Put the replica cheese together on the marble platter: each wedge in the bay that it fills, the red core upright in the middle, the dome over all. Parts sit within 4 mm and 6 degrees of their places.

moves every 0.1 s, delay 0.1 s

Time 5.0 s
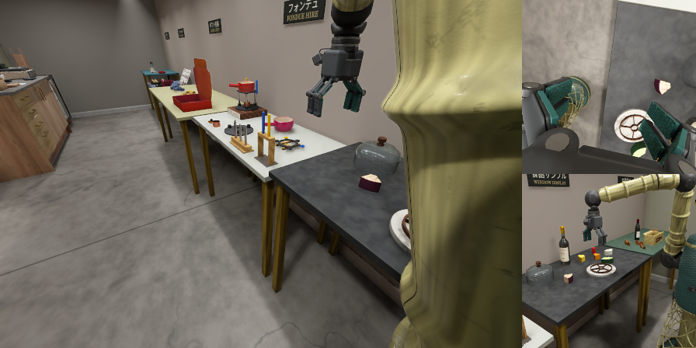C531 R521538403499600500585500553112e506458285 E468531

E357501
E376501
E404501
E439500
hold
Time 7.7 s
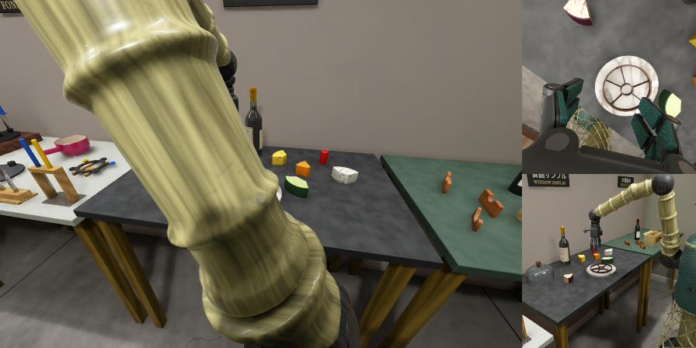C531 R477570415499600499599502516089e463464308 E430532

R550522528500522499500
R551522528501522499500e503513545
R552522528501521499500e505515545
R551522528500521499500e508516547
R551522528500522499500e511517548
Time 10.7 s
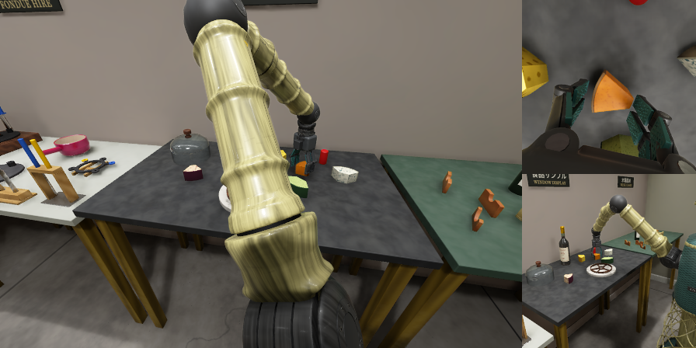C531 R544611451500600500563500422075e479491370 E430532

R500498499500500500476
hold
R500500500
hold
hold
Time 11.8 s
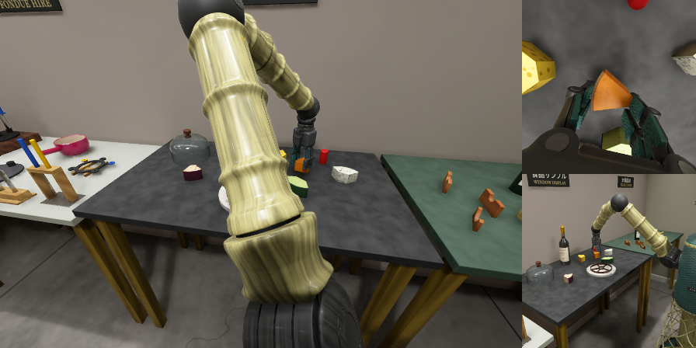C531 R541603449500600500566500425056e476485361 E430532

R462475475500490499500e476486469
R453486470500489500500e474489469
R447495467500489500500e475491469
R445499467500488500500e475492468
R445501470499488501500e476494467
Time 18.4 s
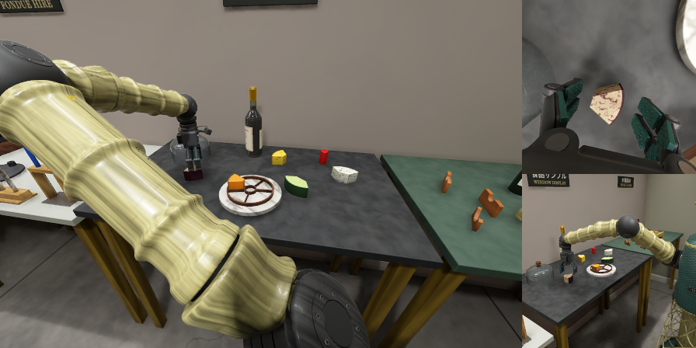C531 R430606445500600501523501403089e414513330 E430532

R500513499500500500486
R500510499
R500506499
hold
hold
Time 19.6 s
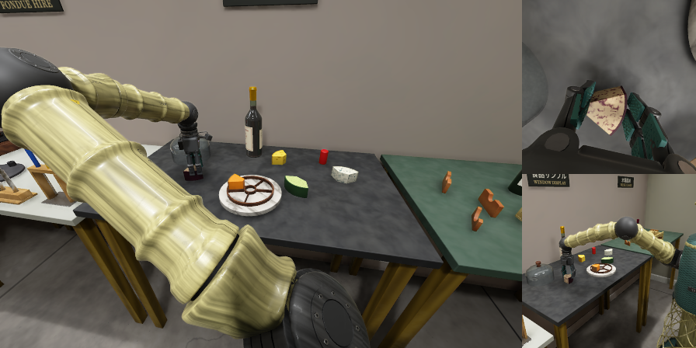C531 R430611445500600500523500403056e414514331 E430532

R504482498500497500500
R511469495500491500500
R519459492500484500500e516471491
R529457488500476501500e523464489
R537462486500470500500
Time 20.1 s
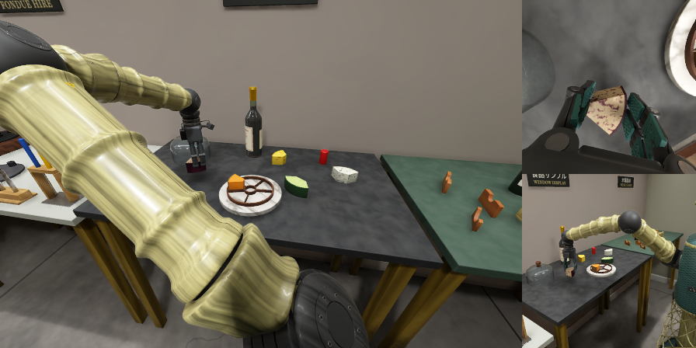C531 R438595442500600501545501411056e420503327 E430532

R547476483500466500500
R554488480499464500500e538460496
R557496479499464500500
R557499479500465499500
R557500479500465499500e548465499
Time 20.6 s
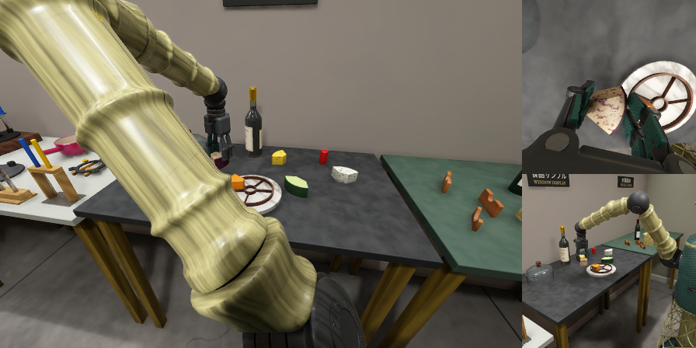C531 R466588433500600501590501457056e443481324 E430532

R557501478500464500500e552467500
R554503480500464500500
R550504482500465499500
R541504485500468499500
R531504488500473499500e533487500
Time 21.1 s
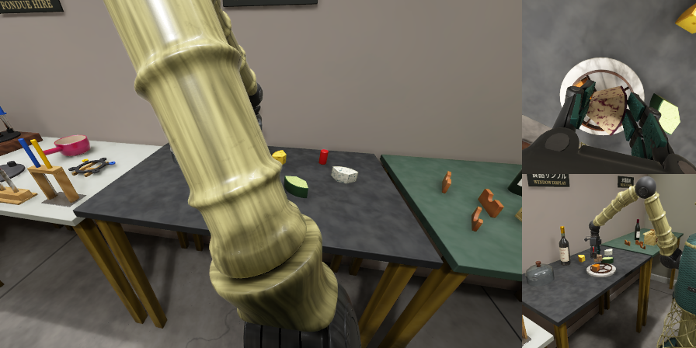C531 R496591422499600501597500526056e472465325 E430532

R521502492500481499500e513496500
R512501495500488499500e503499500
R505500497500494500500e499500501
Re498501501
hold
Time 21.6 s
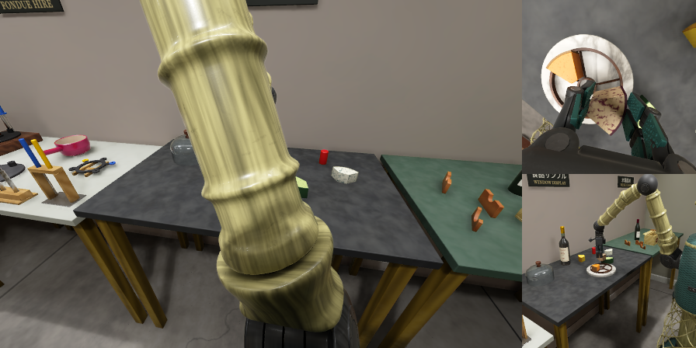C531 R501591421500600501591500541056e476463325 E430532

hold
R500499500
hold
R500502499
R500506499
R500511499
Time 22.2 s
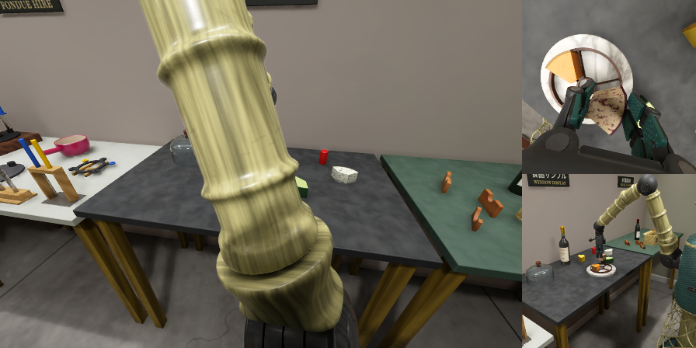C531 R501592421500600501591500541056e476464326 E430532

R500516499
R500518500
R499517499
R499514499
R500510499
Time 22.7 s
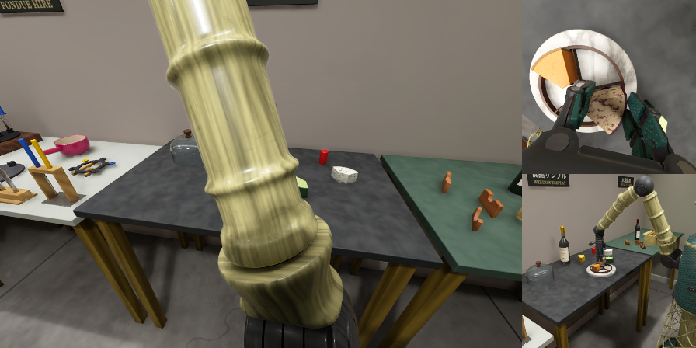C531 R501601421500600500591500541056e477466331 E430532

R500506500500500499500
R500505499
R500504499
R500502499
R500501499
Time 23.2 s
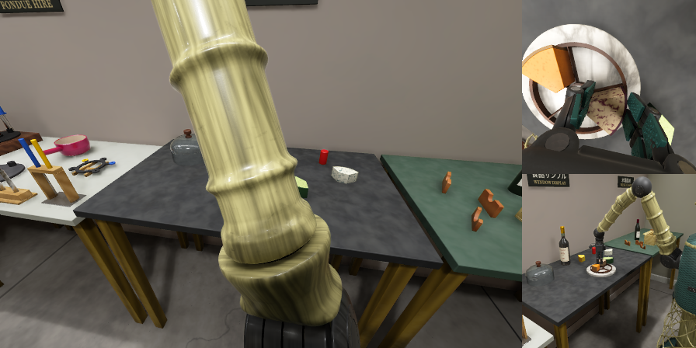C531 R501605421501600500591499541056e477467333 E430532

hold
hold
R500500500499500500513
hold
hold
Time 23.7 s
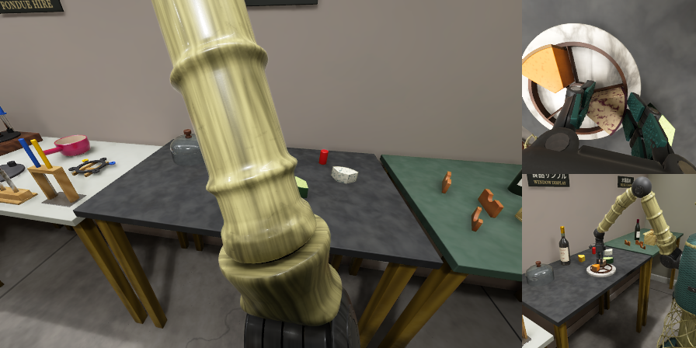C531 R501605421501600500591499541062e476467334 E430532

hold
hold
hold
R500492500
R501485501501501500520
R502480505501504500500
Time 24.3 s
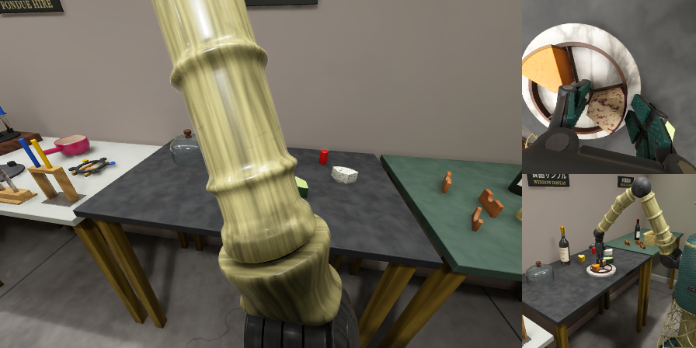C531 R501603421501600500591499540069e476466332 E430532

R504480512500509500500
R508488523499515500500
R511497533500520500500e486517526
R515501544500525500500e486524536
R518501552500527500500e489529544
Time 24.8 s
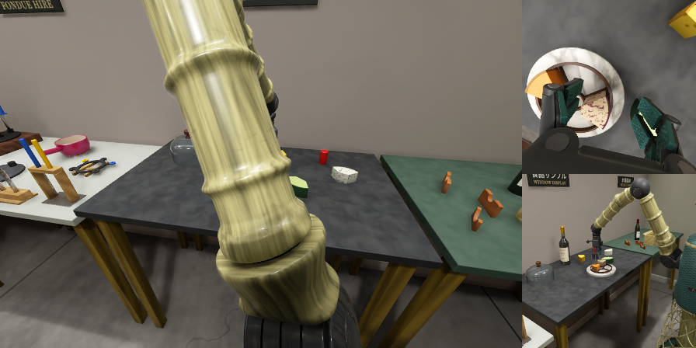C531 R505597433500600500599500515089e471472341 E430532

R520501557500527500500e494532548
R521502559501527500500e497534549
R520505557501528500500e499536547
R518508553501527500500e502537544
R515510543501525500500
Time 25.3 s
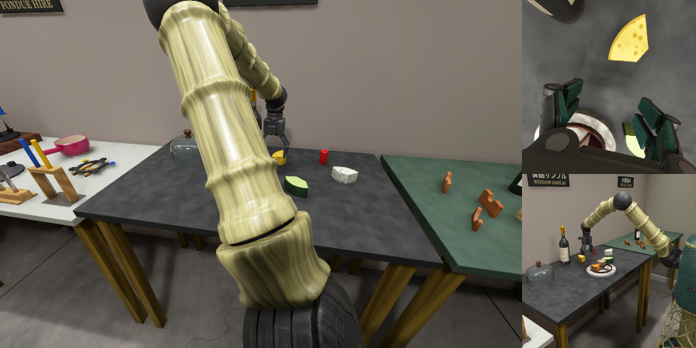C531 R515598464500600499593500464089e469492367 E430532

R512510533501521500500
R508507522501515500500
R504504512501509500500
R501500503501504499500
hold
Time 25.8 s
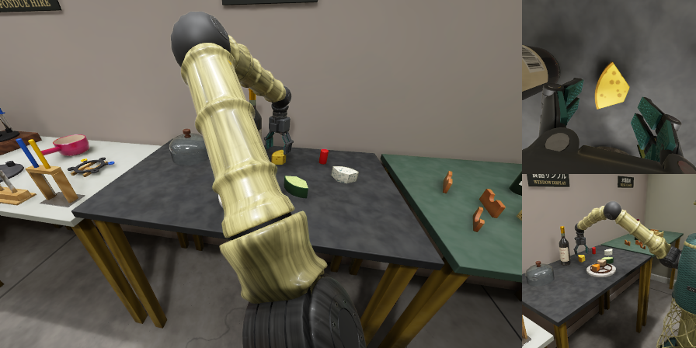C532 R519604476500600499579499438089e468501372 E430532

hold
hold
R499496495501500500500
hold
R499500497
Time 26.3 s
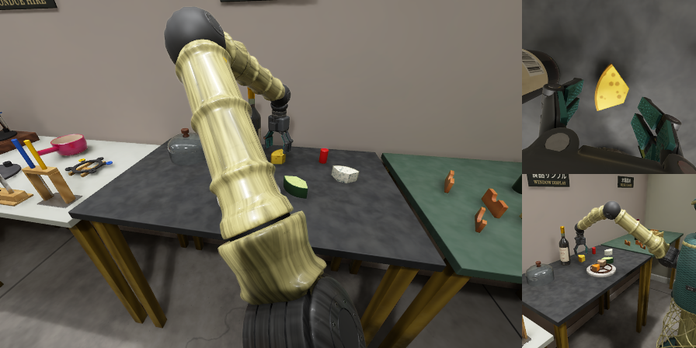C532 R518603474501600500579500438089e466499368 E430532

R499504498
R500509500
R501514501
R502517502
R502519504
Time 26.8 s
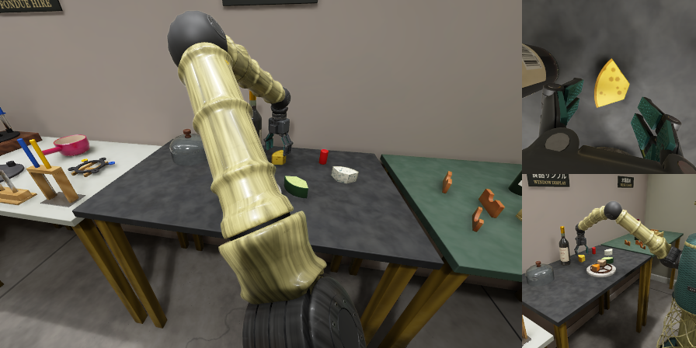C531 R519605476501600501579500438089e469502377 E430532

R502517504500501500486
R500509501e498506504
R499501497e498503501
Re500502502
hold
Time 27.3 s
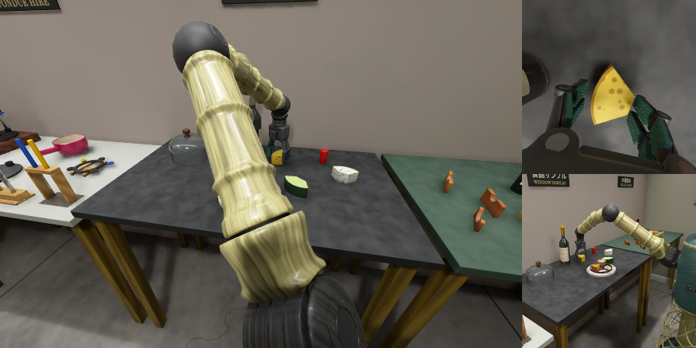C532 R519612475501600500578499437075e467503373 E430532

hold
R498496495500500500476
hold
hold
R500501499
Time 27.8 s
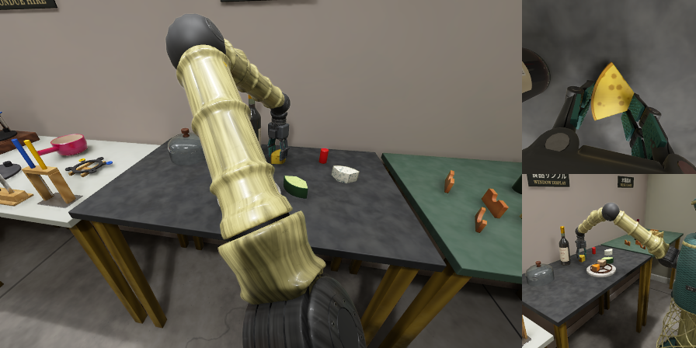C532 R518611473501600500578500437056e466501371 E430532

hold
hold
hold
hold
hold
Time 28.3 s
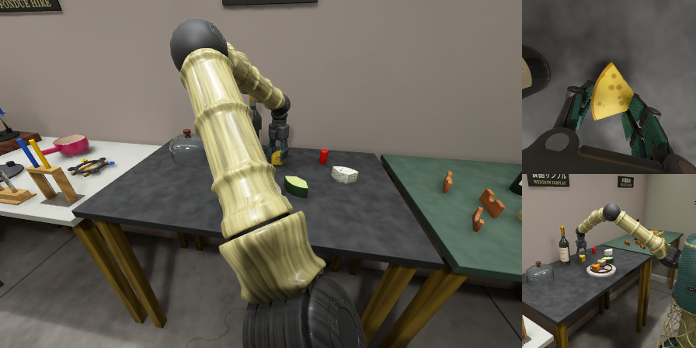C531 R519610476501600500578500437056e469503377 E430532

hold
hold
R500501501
R500502501
hold
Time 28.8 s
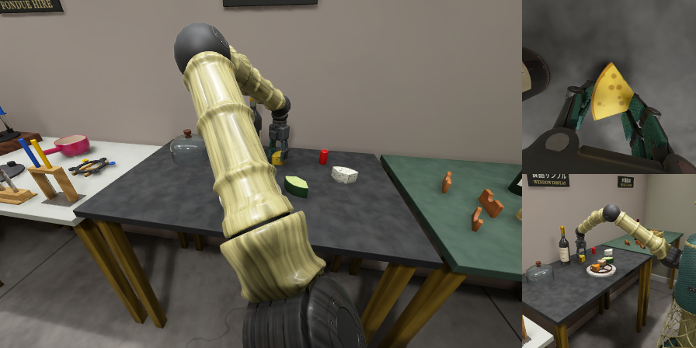C531 R520611478501600500578499437056e469504379 E430532

hold
hold
R500494499501499500500
R499485497501497500500
R495469489500493500500
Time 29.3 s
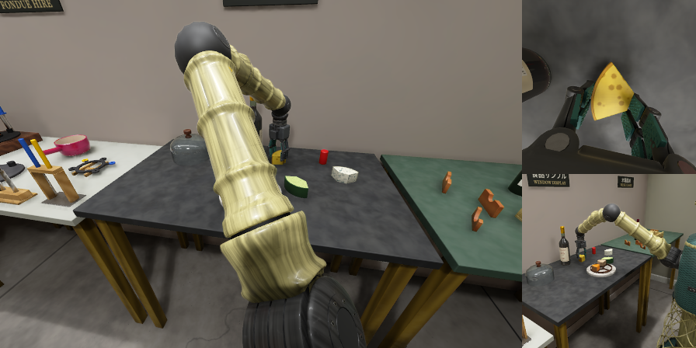C531 R520609477501600501579500439056e470503377 E430532

R491456480500489500500e495475475
R485452468500484500500e494469467
R480456457500479500500e496468464
R475468448501476500500e496470463
R472481441500475500500
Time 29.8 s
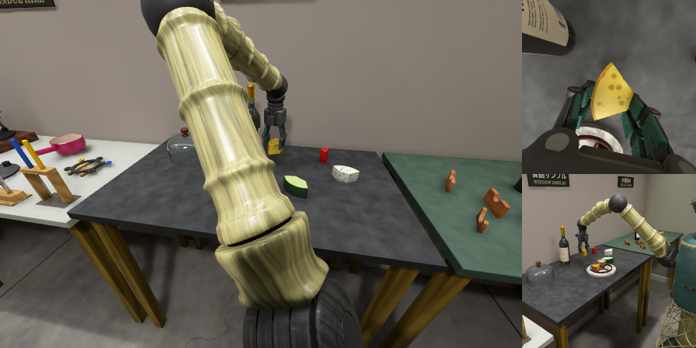C532 R510591456500600500595500468056e463483347 E430532

R471490439500475499500
R471495442500475499500
R472499445499475500500e506484475
R474502449499475501500e507485475
R476507454498475500500e509484471
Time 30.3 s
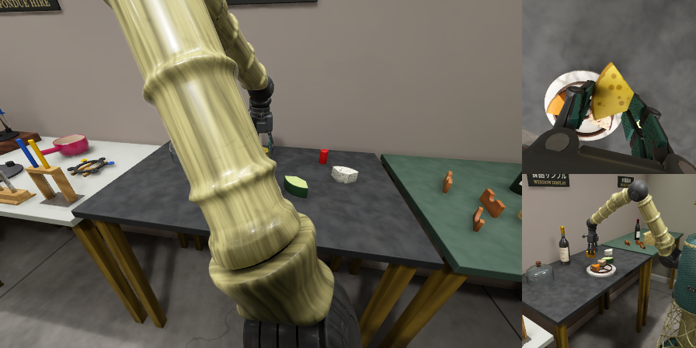C531 R496587429501600502598499518056e466469331 E430532

R478511458498476500500e510483465
R478509457498476501500e511484463
R477502453500476501500e502488462
R480500456500478500500e492494468
R484500465500481499500e496496478
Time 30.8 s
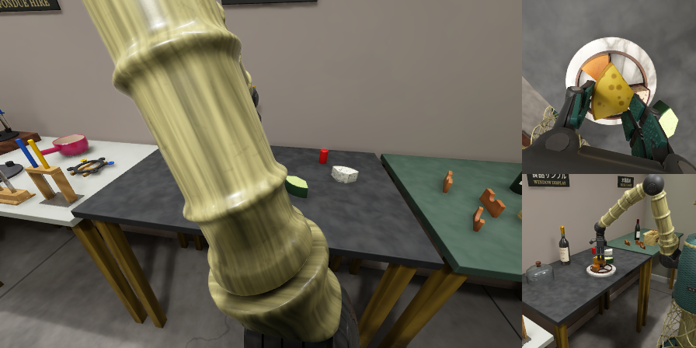C531 R485591406501600501583499555056e466462308 E430532

R489502480499487500500e499498487
R497504493499492501500e497500493
R499503498e498501497
R498498496
hold
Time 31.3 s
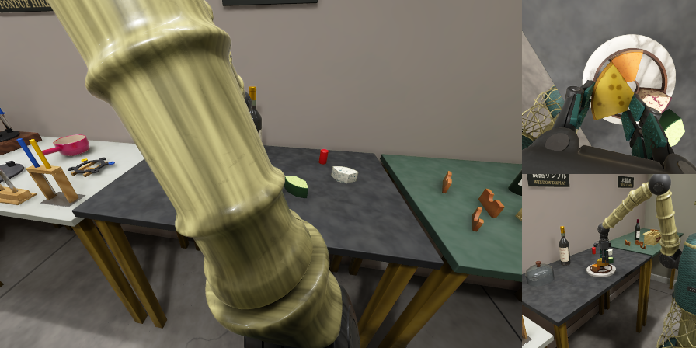C531 R483592400501600500575500566056e466462304 E430532

hold
hold
hold
R499498498
hold
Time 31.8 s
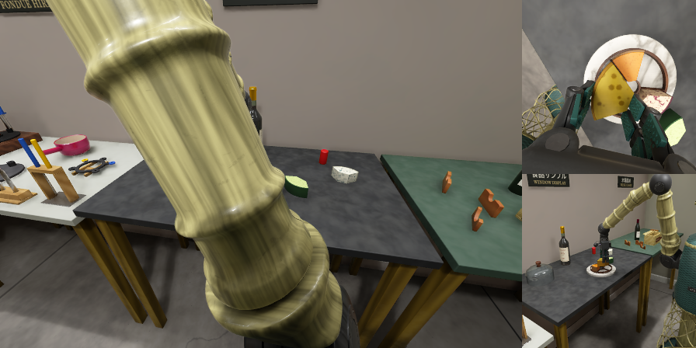C531 R483591400501600500575499566056e466462304 E430532

R499498499
hold
R500499499
hold
R500501499
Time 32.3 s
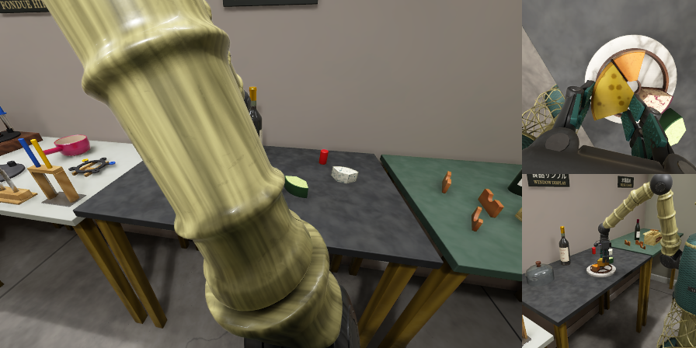C531 R483591400501600500575499566056e466462304 E430532

R499505500
R499511500
R499516500
R500518500
R500517500
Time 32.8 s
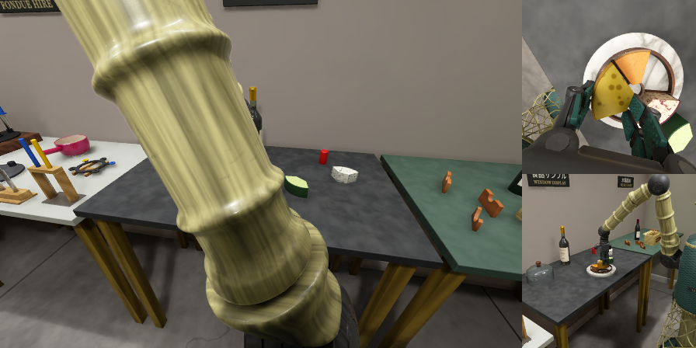C531 R482598400501600500575499566056e466463309 E430532

R500514499
R500510499
R500507499
R500505499
R500503499
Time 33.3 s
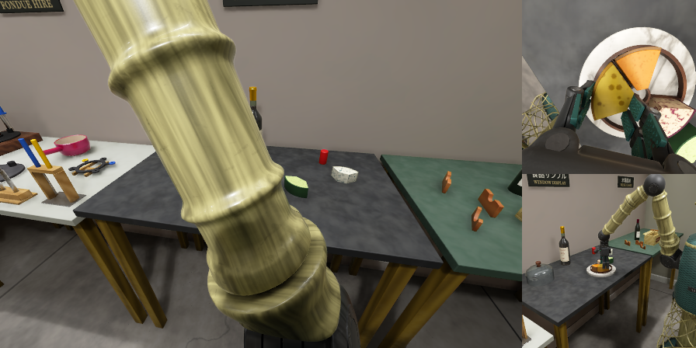C531 R482604400501600500575499566056e466464313 E430532

R500502500
R500501500e497501502
hold
hold
hold
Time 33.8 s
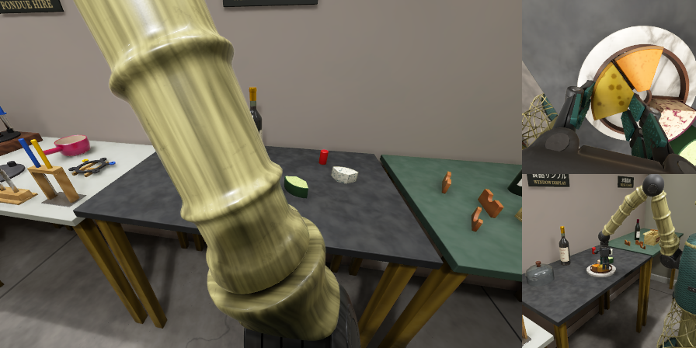C531 R482605400501600500575499566056e465464314 E430532

hold
R500500499500500500513
hold
hold
hold
hold
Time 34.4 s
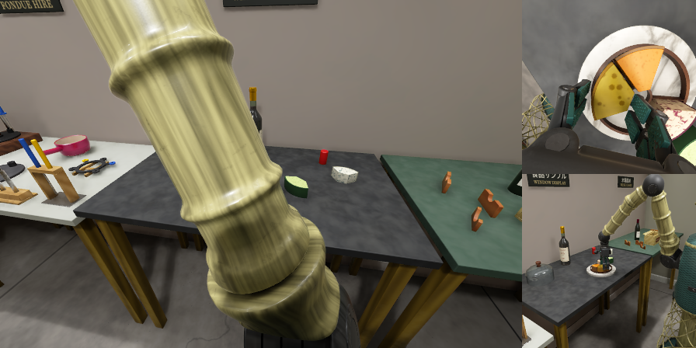C531 R482605400501600500575499566069e465464314 E430532

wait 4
R500499499
hold
hold
hold
R500492500
R501484500500500500520
R505480501498500499500
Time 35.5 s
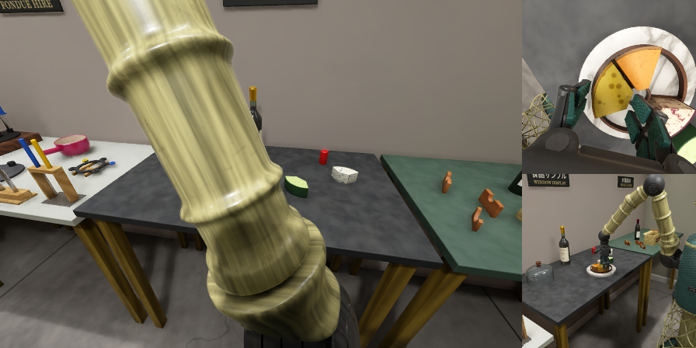C531 R483601400501600500575499566072e466463311 E430532

R512481503496500497500
R522489508493500494500
R531497511491500492500e488512524
R540501514490499491500e489516535
R548500517489499490500
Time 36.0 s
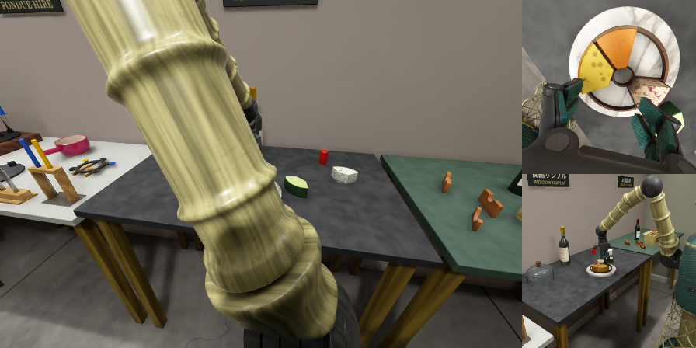C531 R496597405511599488574500567089e462467319 E430532

R554500519488500489500
R556501519488500489500
R554503518488499489500e498525548
R550505517489499489500e495528546
R541506514490499490500
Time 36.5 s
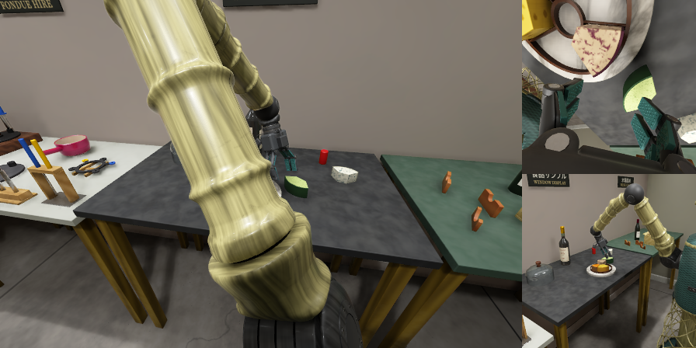C531 R525597415530590467574500567089e461479345 E430532

R532506510491500491500
R522504507494500493500
R513503504496499496500
hold
R502500499500500499500
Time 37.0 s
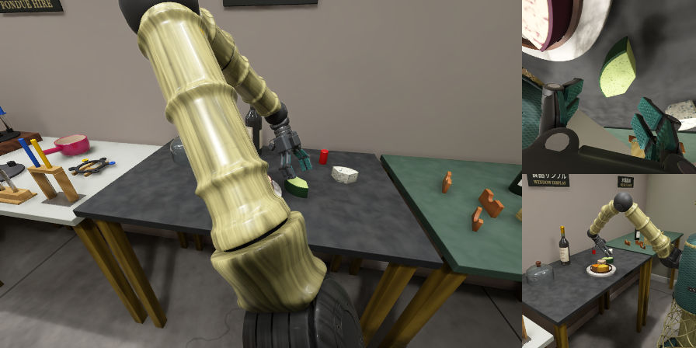C531 R535600419539582458573500568089e461487356 E430532

hold
hold
R500502498
R500504498
R500508498
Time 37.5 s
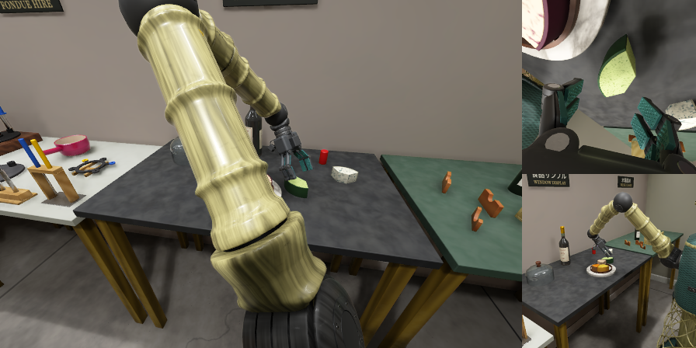C531 R535601419539582458574500568089e461487356 E430532

R500512498500499499500
R500513499
R499512500500500500486
R500509500
R500506499
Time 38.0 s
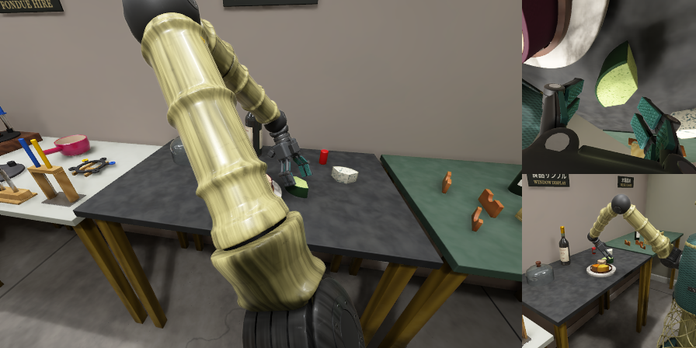C531 R535607419540582458573499568075e460490359 E430532

hold
R500500499
R501499500501500500476
hold
hold
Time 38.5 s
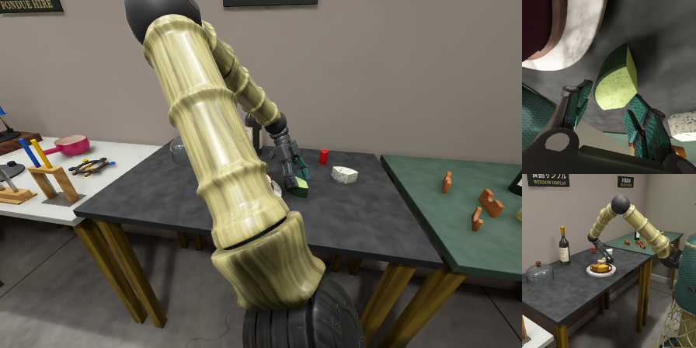C531 R536608419540582459573499568056e460490359 E430532

hold
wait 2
R499492498500499500500
R497482498500497500500
R493468496500491500500e492485474
R489458493500484500500e488478461
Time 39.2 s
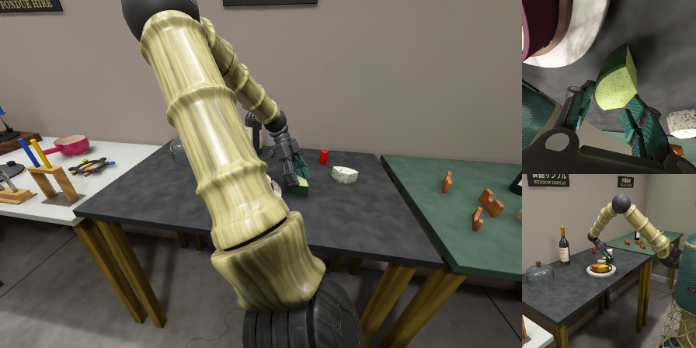C531 R535603418541582460571499571056e459486353 E430532

R482457489500476500500e487474449
R476464487500470500500
R471478485500467500500
R468490485500466500500
R466498485500466500500
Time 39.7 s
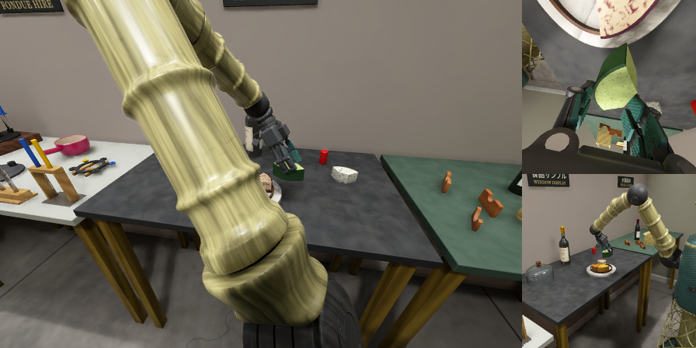C531 R521586412557582489520499598056e454473323 E430532

R464500484500466500500
R465500483500466500500e503485448
R469501484500467501500e508486452
R474502488500470501500e514487461
R480503491500474501500e517488471
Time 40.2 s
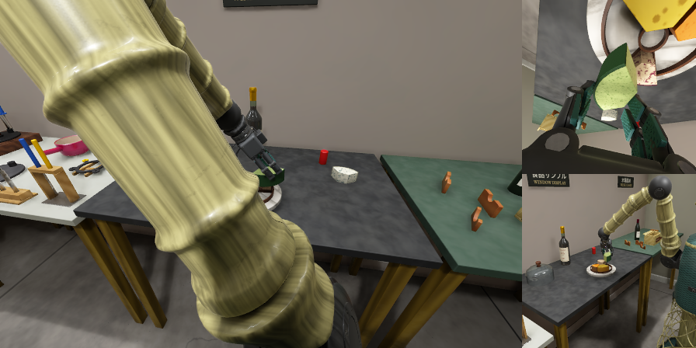C531 R504587404553581525459499591056e456465296 E430532

R486502494499481501500
R492500496499489500500
R496500498500495500500
hold
hold
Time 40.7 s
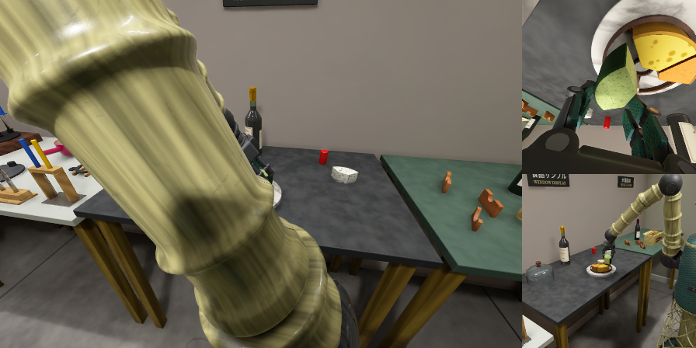C531 R499588402547581535441499581056e460463290 E430532

hold
hold
R500503500
R499508500
R499514500
R499518500
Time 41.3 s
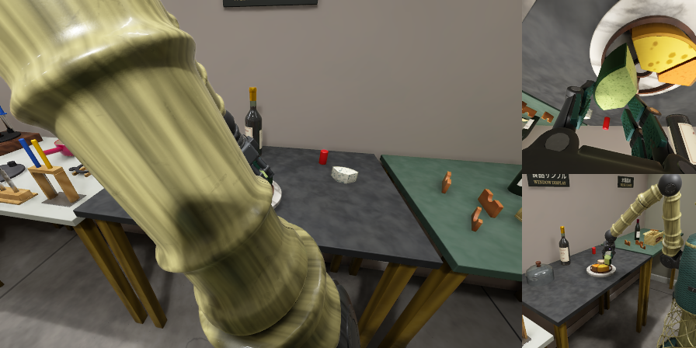C531 R499591402547581534441499581056e457464293 E430532

R500518499
R500515499
R500511499
R500508499
R499506499
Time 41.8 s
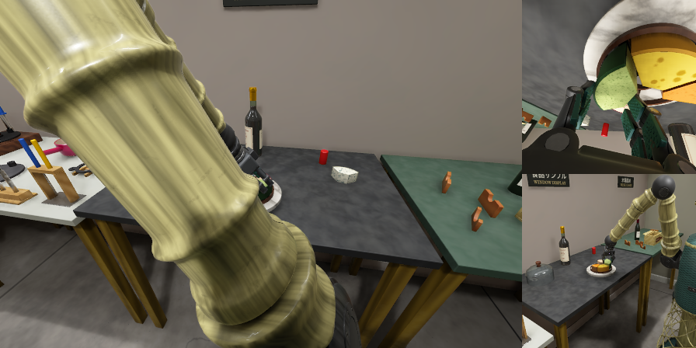C531 R499600402547581534441499581056e452468299 E430532

R499504499
R500502499
R500501499
R500501500
hold
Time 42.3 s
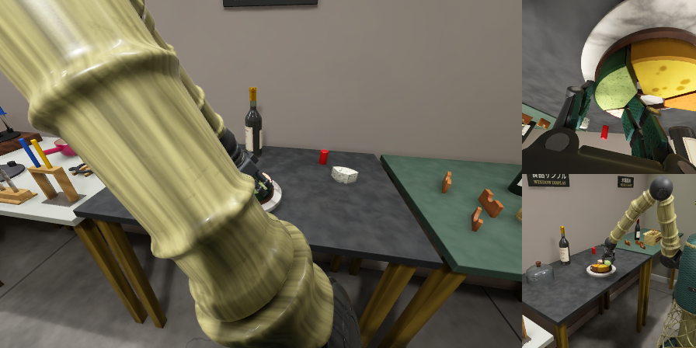C531 R499602402547581534441499581056e451468301 E430532

hold
R500500499500500500513
hold
hold
hold
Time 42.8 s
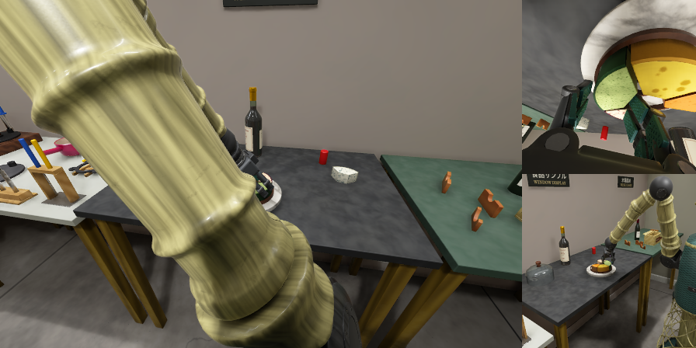C531 R499602402546582534441499581069e452468301 E430532

hold
hold
R500492500
R501485501
R507481502500503500500
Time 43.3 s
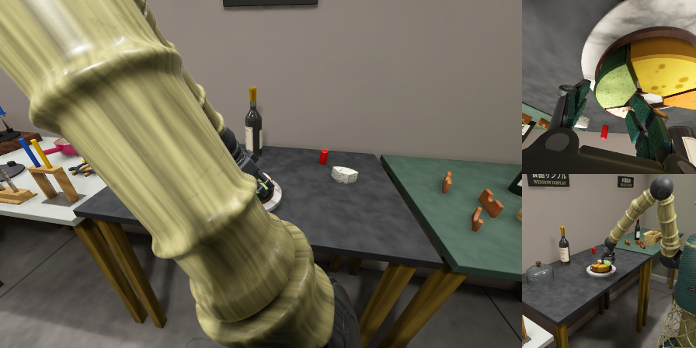C531 R499599402546582534441499581069e454467299 E430532

R514483505500506500520
R522490509500510500500
R531497513500514500500
R541500518500516500500
R549501521500517500500e507507544
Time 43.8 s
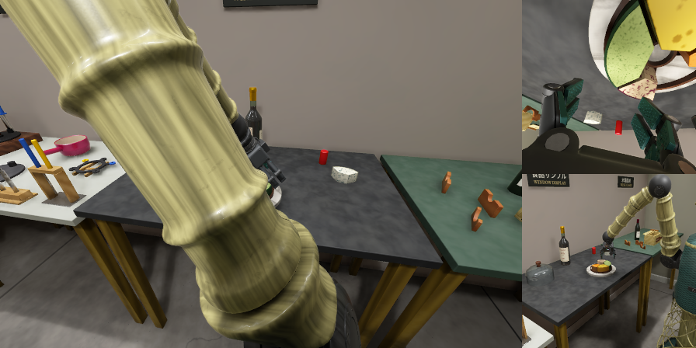C531 R514594408552582524459499591089e459466309 E430532

R554500523500517500500e510509547
R556500523500517499500
R556500523500517499500
R557500524500518499500
R557501524501518499500
